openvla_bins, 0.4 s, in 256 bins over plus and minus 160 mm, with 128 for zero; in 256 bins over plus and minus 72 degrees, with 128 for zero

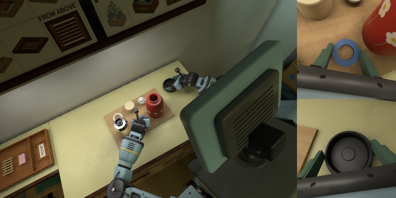R 161 -114 1204, -50 3 86, 55 -76 35, 104. L -38 136 1102, 8 -9 99, 99 -6 -9, 57. Base. Camera 1853, -10 -47 -87

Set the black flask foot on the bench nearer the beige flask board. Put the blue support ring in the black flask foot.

131 138 106 127 124 121 219 128 128 128 128 128 128 109 128 128 128
